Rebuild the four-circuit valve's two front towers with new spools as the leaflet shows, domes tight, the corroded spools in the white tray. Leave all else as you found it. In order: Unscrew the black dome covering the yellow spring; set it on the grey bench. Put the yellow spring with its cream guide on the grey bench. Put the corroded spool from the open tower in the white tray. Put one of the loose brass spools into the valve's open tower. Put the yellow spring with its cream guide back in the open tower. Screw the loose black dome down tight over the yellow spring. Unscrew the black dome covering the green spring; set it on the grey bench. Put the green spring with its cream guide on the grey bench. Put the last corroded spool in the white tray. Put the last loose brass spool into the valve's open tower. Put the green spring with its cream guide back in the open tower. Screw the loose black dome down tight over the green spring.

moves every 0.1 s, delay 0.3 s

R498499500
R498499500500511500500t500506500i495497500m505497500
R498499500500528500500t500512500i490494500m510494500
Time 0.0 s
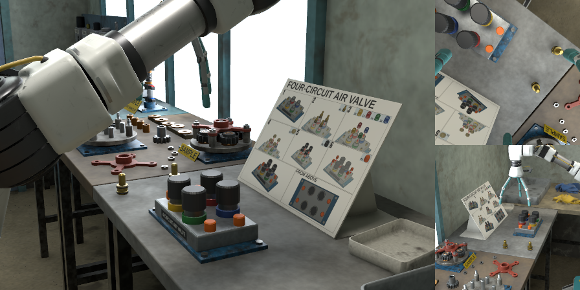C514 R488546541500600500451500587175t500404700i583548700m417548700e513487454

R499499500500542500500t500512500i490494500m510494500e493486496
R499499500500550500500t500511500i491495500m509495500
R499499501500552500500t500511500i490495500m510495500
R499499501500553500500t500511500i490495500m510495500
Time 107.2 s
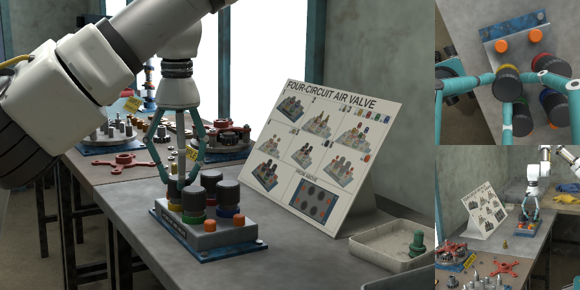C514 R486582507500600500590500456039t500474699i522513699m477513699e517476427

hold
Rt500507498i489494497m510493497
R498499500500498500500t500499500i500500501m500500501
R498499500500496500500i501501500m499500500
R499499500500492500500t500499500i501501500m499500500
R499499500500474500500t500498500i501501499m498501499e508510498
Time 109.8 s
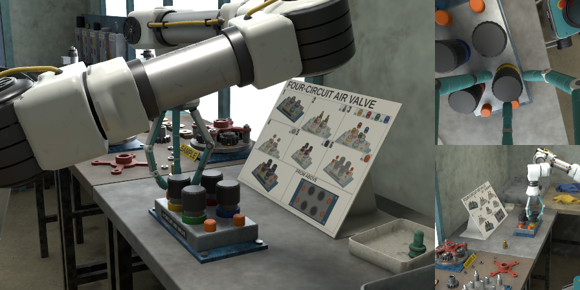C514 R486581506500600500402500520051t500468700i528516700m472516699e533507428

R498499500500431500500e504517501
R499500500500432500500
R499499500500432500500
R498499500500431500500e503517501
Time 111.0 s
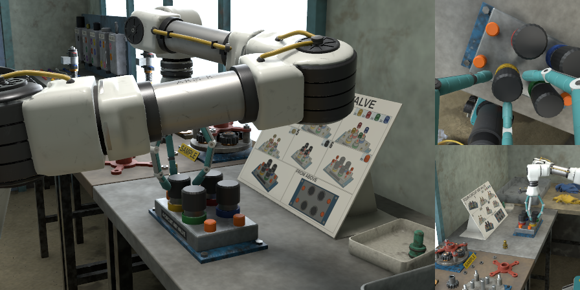C514 R486582506500600500541500409051t500468700i528516700m472516699e535522431

hold
Rt500506500i496497500m504498500
R499499500500502500500
R499499500500504500500t500505500i496498500m504498500
R499499500500508500500t500504499i496498499m504498499
R499499500500526500500t500510497i488493497m511493497
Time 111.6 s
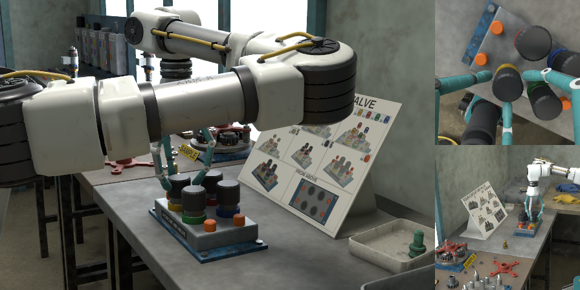C514 R486582506500600500543500410046t500471700i526515700m474515699e535522431

R499499501500545500500t500516495i480489494m518489494
R499499500500560500500t500517495i479489493m519488494e498485496
R499499500500566500500
R499498500500568500500i480488493
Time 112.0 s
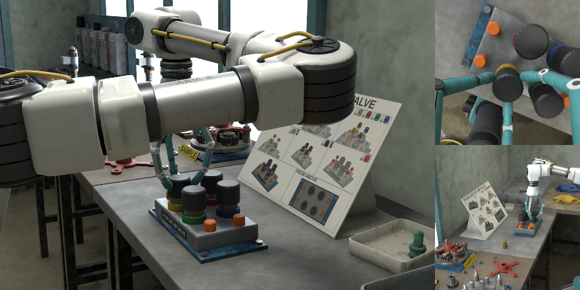C514 R486582506500600500526500403040t500474699i524513699m478514699e535521430

R499498500500569500500
R499499500500569500500e498485495
R499499500500569500500
R498498500500569500500
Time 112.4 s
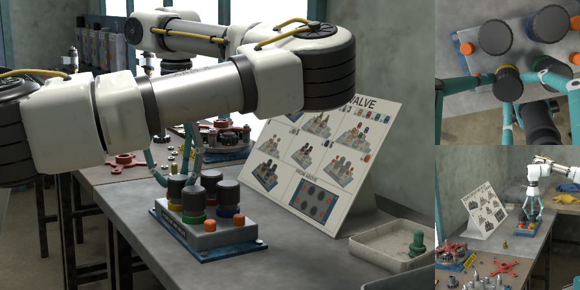C514 R486582506500600500453500412039t500474699i523513699m478513699e534516429

R498499500500569500500e497485496
R498498500500569500500
R498498500500569500500e495482497
R498499500500569500500
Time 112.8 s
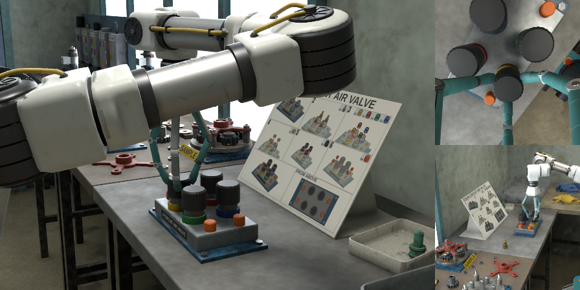C514 R486582506500600500404500472039t500474699i523513699m478513699e533510428

R498499500500569500500
R498499500500569500500e495483496
R498498500500569500500
R498498501500569500500e494479496
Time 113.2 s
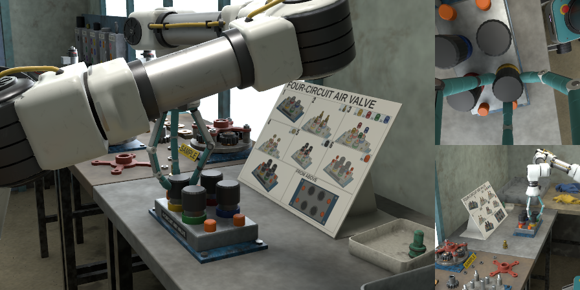C514 R486582506500600500413500550039t500474699i523513699m478513699e532504427

R498499501500569500500
R498499501500569500500
R498498501500569500500e492480496
R498499501500569500500
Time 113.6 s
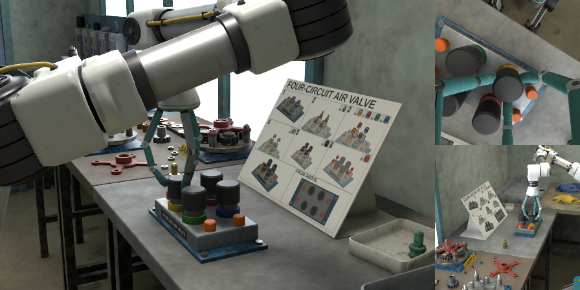C514 R486582506500600500475500597039t500474699i523513699m478513699e529498427

R498498501500569500500
R499499501500569500500e489478497
R499499501500569500500
R499498501500569499500
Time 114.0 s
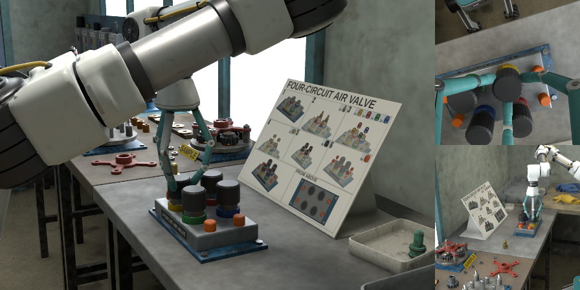C514 R486582506500600500552500585039t500475699i523513699m478513699e526491427

R499498501500569499500
R499499501500569499500e485476499
R499499500501566500500i481487493m518487493
R499498500501547500500
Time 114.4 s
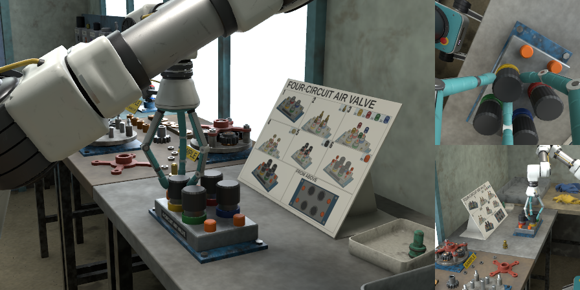C514 R486582506500600500598500522039t500474699i523513699m478513699e522483427

R499499500500526500500
Ri479490493
Ri478492493m515484494
hold
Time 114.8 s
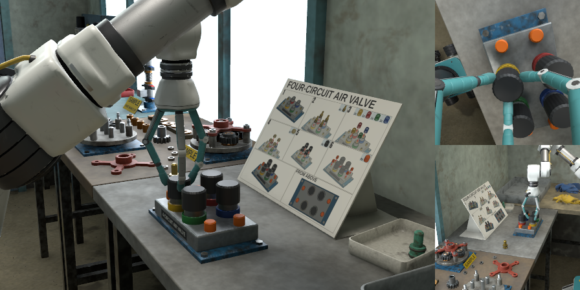C514 R486582506500600500590500457039t500474699i524511699m479515699e517477427

Ri477493493m515483494
Rt500508498i488496497m508491497
R499498501500499500500t500501500i500499500m501500500
R499498501500497500500t500499500i501500500m499501500
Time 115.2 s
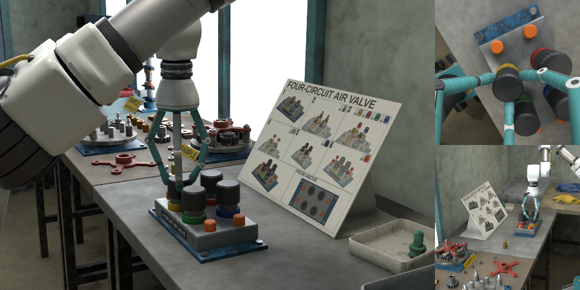C514 R486582506500600500588500452039t500474699i524511699m479515699e517477427

R499499500500496500500t500499500i502501500m499501500
R499499500500486499500t500498500i502501500m499501500
R498499500500471499500t500498500i502501500m498501500
R498499500500457500500t500497500i503501500e512516497
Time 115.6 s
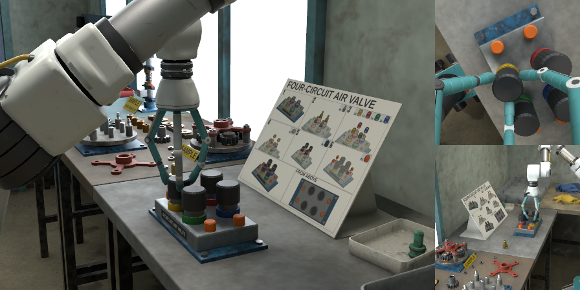C514 R486582506500600500589500454043t500472699i526511699m477516699e518477427

R499499500500450500500i502502500m497501500
R499499500500447500500t500498500i501503500m497500500
R499499501500446500500m497499500
R499499501500445500500t500499500i499502500e512520499
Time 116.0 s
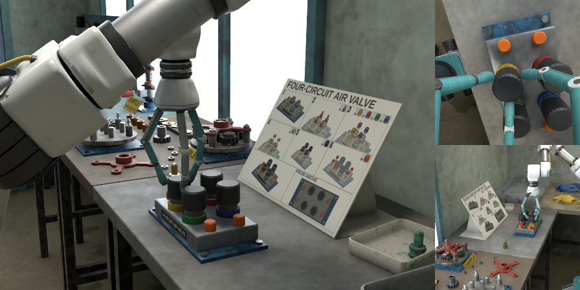C514 R486582506500600500599500487048t500469699i528512699m476517699e521481427

R499499501500446500500
R499499500500455500500
R498499500500472500500
hold
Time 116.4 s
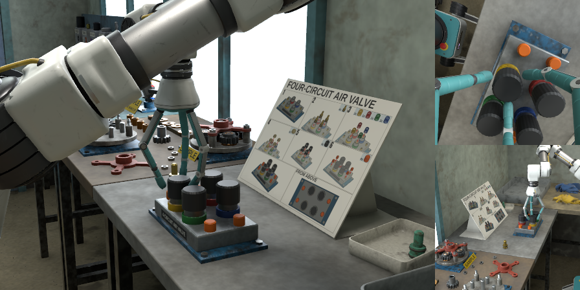C514 R486582506500600500588500548052t500468699i528516699m473517699e525488426

hold
hold
hold
R499499501500501500500t500503500i498499500m502498500
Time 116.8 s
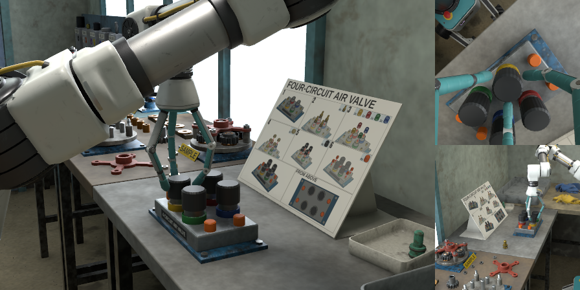C514 R486582506500600500568500573052t500468699i528516699m472517699e526490426

R499499501500502500500t500505500i496498500m504497500
R499499500500504500500i496498500
R499499500500507499500t500504500i496498500m504498500
R499499500500521499500t500505499i494497499m506496499
R499499501500536500500t500515496i481489494m519489494e493487499
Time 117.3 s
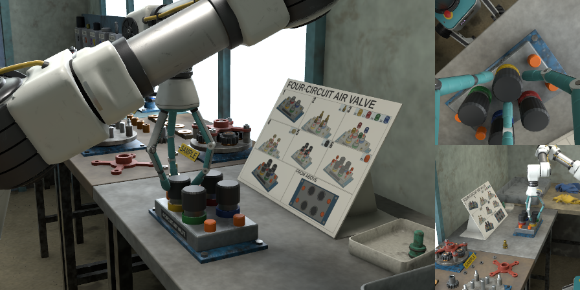C514 R486582506500600500569500573045t500471699i526514699m475515699e526490426

R498499501500546500500t500525492i469483488m530481488
R498499500500548500500t500527491i466484486m531477486
R498499501500535500500i464487486m527474486
R499499501500520500500i463490486m524472487
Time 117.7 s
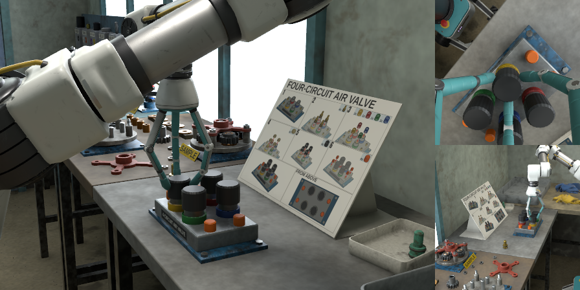C514 R486582506500600500586500552039t500474699i524510699m480516699e524486426

Rt500524492i462492487m522470488
Rt500525492i461492486m522469487
hold
Ri461493486m522468487
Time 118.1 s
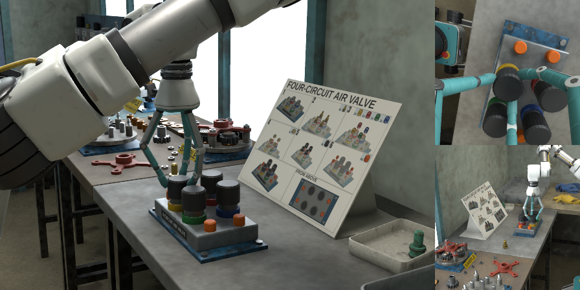C514 R486582506500600500599500517038t500475698i525508699m483518698e522484426

R498499501500503500500t500527491i459493485m524467485
R498499501500507500500m525466485
R499499500500510500500t500528490i458492484m526465484
R499498500500513500500m526463484
